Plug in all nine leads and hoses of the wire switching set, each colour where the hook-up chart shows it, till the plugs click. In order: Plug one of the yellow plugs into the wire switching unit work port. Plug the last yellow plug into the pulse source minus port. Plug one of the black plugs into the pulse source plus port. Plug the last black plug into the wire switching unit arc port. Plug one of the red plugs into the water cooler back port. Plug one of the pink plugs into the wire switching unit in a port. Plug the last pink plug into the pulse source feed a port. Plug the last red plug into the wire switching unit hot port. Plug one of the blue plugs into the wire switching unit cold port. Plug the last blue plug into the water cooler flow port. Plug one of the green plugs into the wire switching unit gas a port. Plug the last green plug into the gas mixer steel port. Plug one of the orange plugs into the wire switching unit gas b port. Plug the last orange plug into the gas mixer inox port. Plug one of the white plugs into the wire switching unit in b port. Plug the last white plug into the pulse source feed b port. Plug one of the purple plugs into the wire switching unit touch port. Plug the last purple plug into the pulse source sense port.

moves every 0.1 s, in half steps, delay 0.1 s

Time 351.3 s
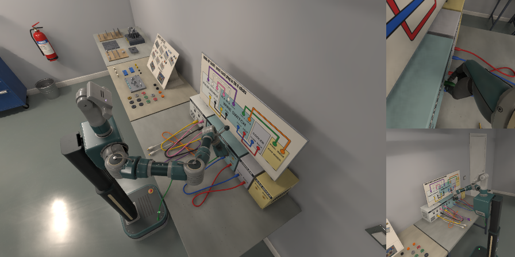C549 R552752415535586537537523410001t515537623i516560625m507545562r490544556l478542550e498686347

hold
hold
hold
hold
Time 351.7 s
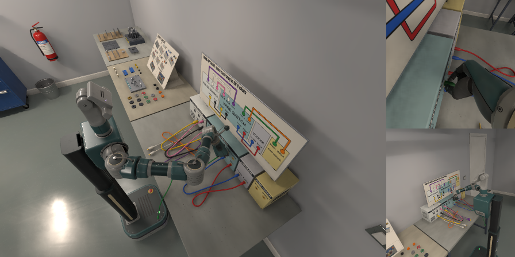C549 R552752415535586537537523410000t516537623i516560625m507545562r490544556l478542550e498686347

hold
hold
hold
R500498504t510529487i507468484
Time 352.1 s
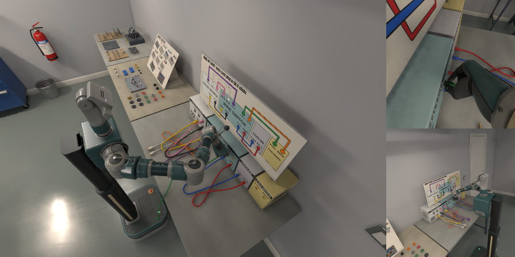C549 R552752415535586537537523410000t516537623i516560625m507545562r490544556l478542550e498686347

R494496500t504512496i502487496
Rt499500500i500501500
Rt499499500
Ri500501500
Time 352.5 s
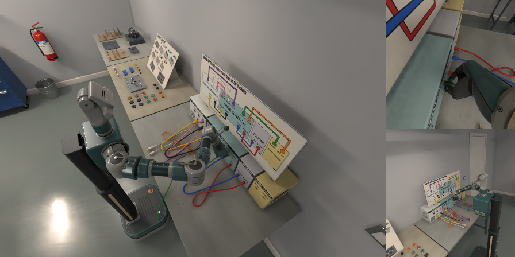C549 R552752415536586537537523410002t516536624i515561626m507545562r490544556l478542550e498685346

R494496500t500498499i500501499
R483482494t501494499i500504499m500500501r500499501l500500501
R471464485500502500500t500496500i500502499m500498503r500498502l500498502
R448452474497510501500t500495501i500503500m500500504r500499503l500499503
